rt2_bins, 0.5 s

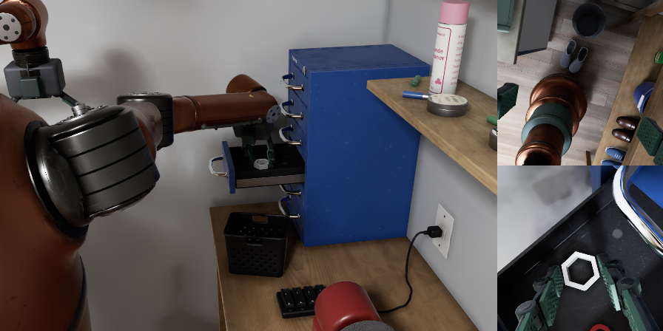R 796 -550 213, 43 -21 -88, -45 -89 0, 47. L 506 -65 408, 0 0 -100, 0 -100 0, 138. Camera -489 -337 823, 89 -12 -44, -14 -99 -2

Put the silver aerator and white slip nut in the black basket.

0 110 135 151 128 128 128 187 128 128 128 128 128 128 0
